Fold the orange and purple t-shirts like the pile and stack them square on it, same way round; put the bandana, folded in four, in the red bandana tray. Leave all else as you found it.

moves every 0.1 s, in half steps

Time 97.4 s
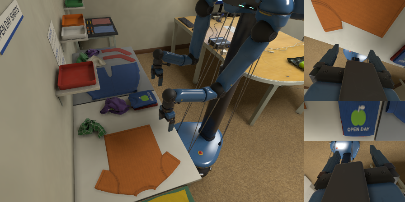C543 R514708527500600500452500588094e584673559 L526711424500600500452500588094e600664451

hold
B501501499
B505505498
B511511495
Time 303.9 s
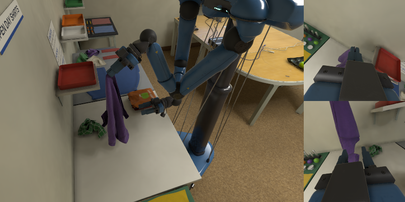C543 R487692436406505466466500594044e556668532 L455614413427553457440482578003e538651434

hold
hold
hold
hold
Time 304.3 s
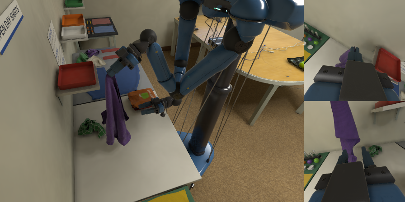C543 R487692436406505466466500594044e556668532 L455614414427553457440482578003e538651434

hold
hold
hold
hold
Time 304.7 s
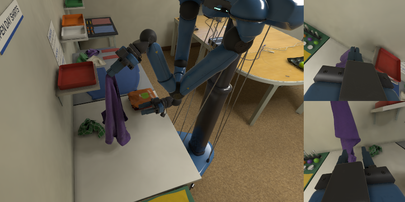C543 R487692436406505466466500594044e556668532 L455614414427553457440482578003e538651434

hold
hold
hold
hold
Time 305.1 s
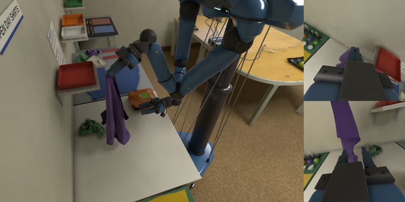C543 R487692436406505466466500594044e556668532 L455614413427553457440482578003e538651434

hold
hold
hold
hold
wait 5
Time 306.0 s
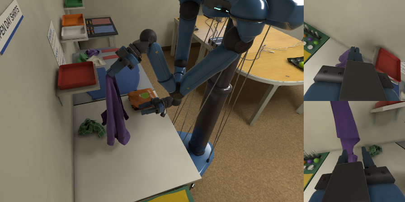C543 R487692436406505466466500594044e556668532 L455614414427553457440482578003e538651434

hold
hold
hold
hold
hold
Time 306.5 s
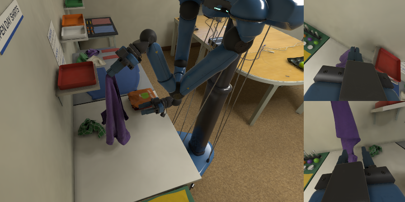C543 R487692436406505466466500594044e556668532 L455614414427553457440482578003e538651434

R496496500 L494498499503494502500
R489492499 L486498497506488506500
R485488498 L479498497509482508500
R482488499499502502500 L477498496511478509500
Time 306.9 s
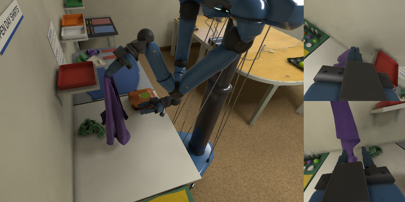C543 R485691436406505466466500594044e556668531 L452614413429553453435477572003e536650435

R481488496 L477496496511476509500
R481486496 L476496498511476509500
R481484496 L478498499511478509500
R482486495499502502500 L479496500511478509500
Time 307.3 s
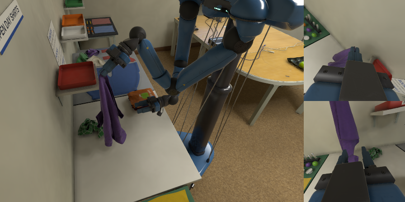C543 R480688435406505467467500594044e556668530 L447613412435553446425466557003e531646437

R482486495 L480496498510476510500
R484488496500504500500 L479496497510476510500
R484488496500506500500 L479496500511478509500
R482486495500506500500 L481496501511478509500
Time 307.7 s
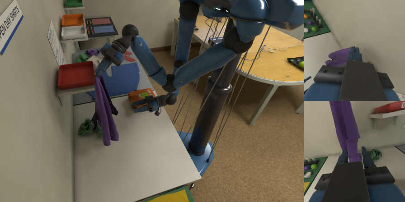C543 R477685434405504470470500595044e555668527 L442612412442554439419457540003e527642439

R483486493500508500500 L481496501511478509500
R483488493500512500500 L480496503511478509500
R484488491500514500500 L482496504511476509500
R484488491500514500500 L485498503511478509500
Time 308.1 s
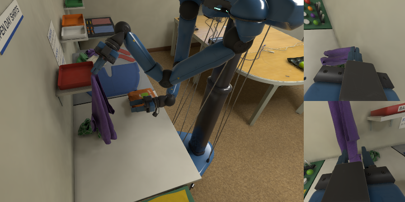C543 R473682432403504478478500598044e553668521 L438612413450556434416449521003e522636441

R488488493500514500500 L487496502509482508500
R491492495500512500500 L490496501506486506500
R496496495 L495498502503492502500
L499498502502496501500
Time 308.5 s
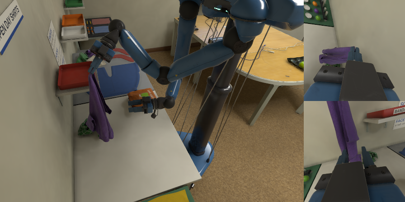C543 R470681431401504486486500599044e552667515 L435612413455557432417445509003e519633442

hold
hold
hold
hold
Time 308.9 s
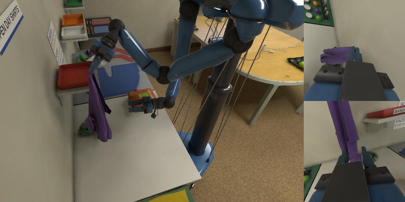C543 R470681431401504486486500599044e552667515 L435611413455557432417445509003e519632442

hold
hold
hold
hold
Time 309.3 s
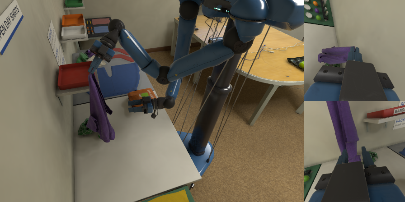C543 R470681431401504486486500599044e552667515 L435612413455557432417445509003e519632442

hold
hold
hold
hold
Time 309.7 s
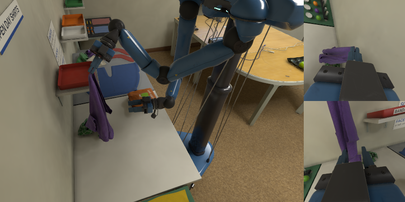C543 R470681431401504486486500599044e552667515 L435612413455557432417445509003e519632442

hold
hold
hold
hold
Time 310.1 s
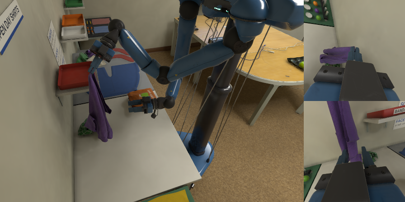C543 R470681431401504486486500599044e552667515 L435612413455557432417445509003e519632442

hold
hold
hold
hold
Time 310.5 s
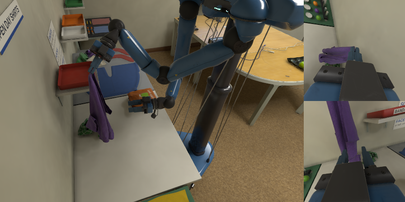C543 R470681431401504486486500599044e552667515 L435612413455557432417445509003e519632442

hold
hold
hold
hold
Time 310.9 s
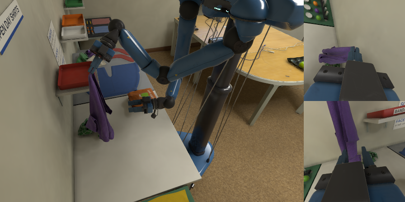C543 R470681431401504486486500599044e552667515 L435612413455557432417445509003e519632442

hold
hold
hold
hold
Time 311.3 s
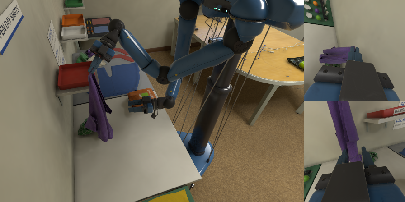C543 R470681431401504486486500599044e552667515 L435612413455557432417445509003e519632442

hold
hold
hold
hold
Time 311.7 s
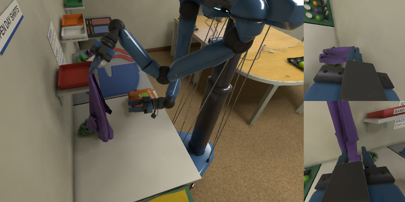C543 R470681431401504486486500599044e552667515 L435612413455557432417445509003e519632442

hold
hold
hold
hold
R492496491500506496497
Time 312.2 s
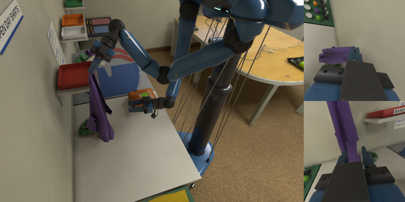C543 R470681431401504486486500599044e552667515 L435612413455557432417445509003e519632442

R480494479499510493500
R469490469500514488500
R463490463501518487500 L501500498
R459490463501520487500
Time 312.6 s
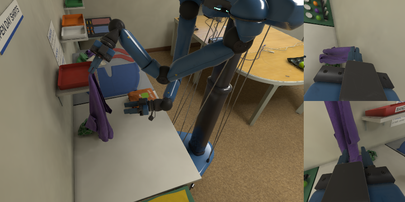C543 R464679425401511496496501600041e547664503 L435611413455557432417445509003e519632442

R458492465501520487500
R457494471501516487500
R456496475500514488500
R459498484499510493500
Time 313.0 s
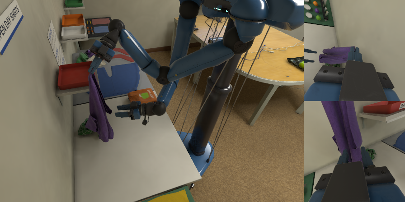C543 R454678418402520509509500600041e540656487 L435612413455558432417445509003e519632442

R464500491498506495500
R469504498498504495500
R469506503499504497500
R468508507501504498500
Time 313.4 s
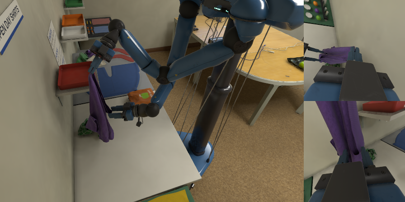C543 R446679417404523513514500599041e535652482 L435612413455557432417445509003e519632442

R473510512
R479508513
R486508513498500499500
hold
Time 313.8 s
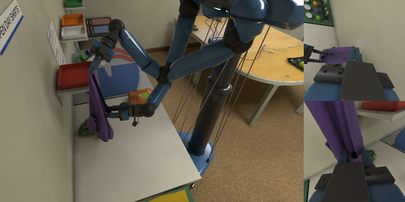C543 R441681420404524514515500599041e533651482 L435612413455558432417445509003e519632442

R499500502
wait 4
R500498500
hold
R502498501
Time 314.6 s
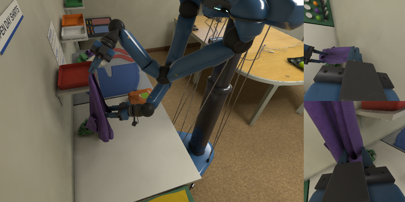C543 R441681420404524514515500599041e533651482 L435612413455557432417445509003e519632442

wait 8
R500498500500500500490
R498498499500500500490
R498500499500500500490
R500500500
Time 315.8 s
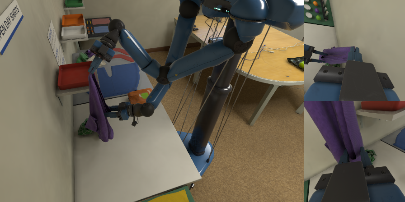C543 R441681420404524514515500599031e532651482 L435612413455557432417445509003e519632442

R502498501500500500490
R502498501500500500490
R502500501500500500490
hold
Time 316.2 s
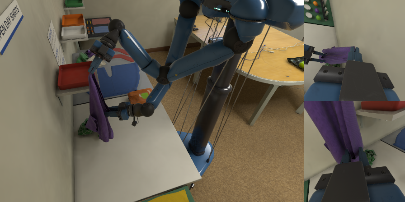C543 R441681420404524514515500599022e533651482 L435612413455557432417445509003e519632442

R500500500500500500490
R500500500500500500490
R500498500500500500494
R500498500500500500494
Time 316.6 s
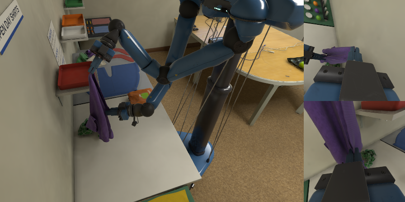C543 R441681420404525514515500599004e533651482 L435612413455557432417445509003e519632442

hold
hold
hold
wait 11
R501500507496496495500 L500498500500502500500
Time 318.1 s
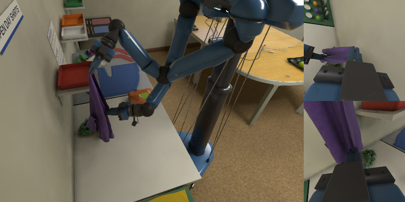C543 R441681420404525514515500599004e532651482 L435612413455557432417445509003e519632442

R500500512492490489500 L501496498500504500500
R502498517489484482500 L503494499502506501500
R503494520486482480500 L504494497502508501500
R506492522484480480500 L504494493501510503500
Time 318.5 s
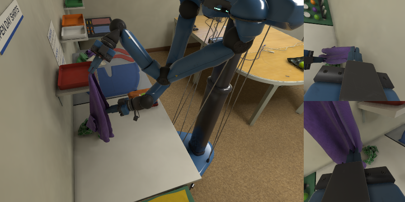C543 R441680423407536502505507600004e535658492 L435611412452558434418445512003e520633441

R511492518484480480500 L505492491501512503500
R514492515484480480500 L504494489503514502500
R517490514485480478500 L505496487503516502500
R518488513487480479500 L505494487501518503500
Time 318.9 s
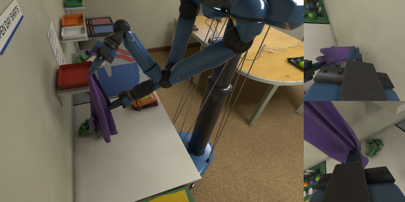C543 R444678427415550483492520598004e538662503 L436610410444558441420443520003e521636437

R521486512484480480500 L505494487501520503500
R526486510484480480500 L507496483503524504500
R533484507484480480500 L511496481504526505500
R536482504486482480500 L515496477504530505500
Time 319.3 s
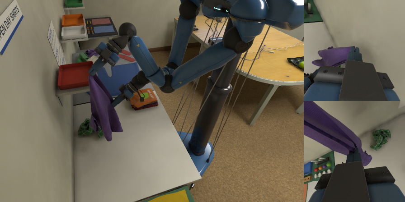C543 R450675429428559464481534592004e540665510 L438609406433558453426441532003e524640431

R540482502487482481500 L516498475504532505500
R544480499487484483500 L517498473504532505500
R545478502488484484500 L517498473504532505500
R545476502488484484500 L518498476504534505500
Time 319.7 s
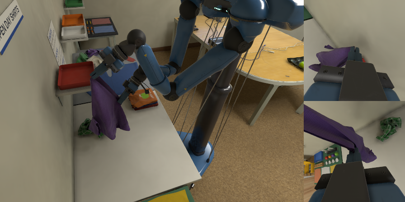C543 R459670430441563449475545586004e542666514 L441609401422556472438437547003e528644421

R547476501488486484500 L518496476504534505500
R550474501489484482500 L518496476504532505500
R554470498487484481500 L519498474504532505500
R559464497487484481500 L521498475504532505500
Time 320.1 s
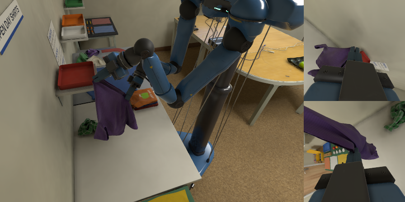C543 R470664430456564437472556578004e544667517 L445608395416554494454434559003e533646410

R564462497487482481500 L521496475504532505500
R567458494487482481500 L523496476504532505500
R568454493487484483500 L523496476504532505500
R569452491487484483500 L522496478503532504500
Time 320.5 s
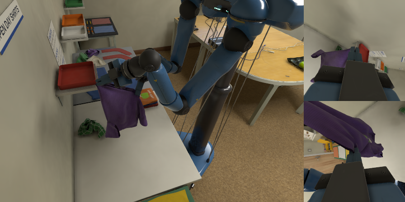C543 R485655428473562426470567568004e545667518 L450608390416551516471431566003e537646399

R570452489487484483500 L521496480503530504500
R568448485488484484500 L520496481503526504500
R565448486490486485500 L520496484503522504500
R563446485492488486500 L520496486503520502500
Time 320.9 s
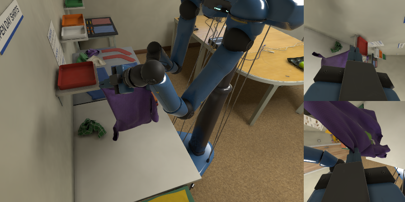C543 R500644425489557419472576558004e544667516 L455607385419548534487429569003e540644392

R562444484492488486500 L519496490503518502500
R556442481491488488500 L518496492502514501500
R556440481491488488500 L518496492502514501500
R554438482491488488500 L518496492501514503500
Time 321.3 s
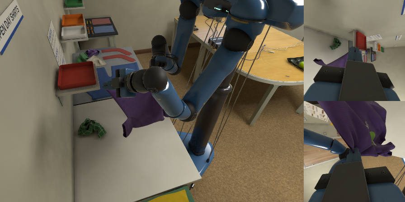C543 R513632421501552415475582551004e541665509 L459606383424547545496428569003e541643387

R552438481492490491500 L519496495501512503500
R549438477493490492500 L518494496502510501500
R548436476493490492500 L517494498502510501500
R545434477493492492500 L517496498502508501500
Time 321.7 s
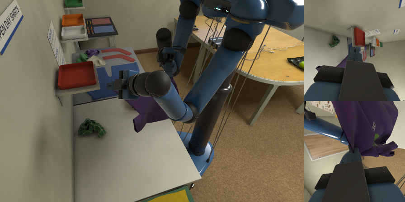C543 R524618416511547413477587544004e537661499 L463605382427545551502427568003e542642385

R542436478493494492500 L516496500500506500500
R536446481495494493500 L513496501
R527458485 L510496503
R514476492498498499500
